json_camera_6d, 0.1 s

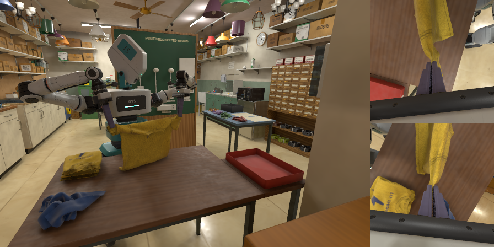R -371 10 922, 22 95 24, 64 5 -77, 4. L -37 -56 1194, -5 100 3, -64 -5 77, 2. Base. Camera 1306, 0 -97 -24
{"right": {"position": [-0.371, 0.010, 0.922], "rotation": [0.741, -0.322, 0.590, 0.636, 0.051, -0.770], "gripper": 0.004}, "left": {"position": [-0.037, -0.056, 1.194], "rotation": [-0.769, -0.024, -0.639, -0.637, -0.053, 0.769], "gripper": 0.002}, "base": [0.000, 0.000, 0.000]}

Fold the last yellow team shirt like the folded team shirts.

{"right": {"position": [-0.350, 0.038, 0.903], "rotation": [0.741, -0.321, 0.590, 0.634, 0.045, -0.772], "gripper": 0.005}, "left": {"position": [-0.016, -0.028, 1.175], "rotation": [-0.769, -0.024, -0.639, -0.638, -0.046, 0.769], "gripper": 0.003}, "base": [0.000, 0.000, 0.000]}
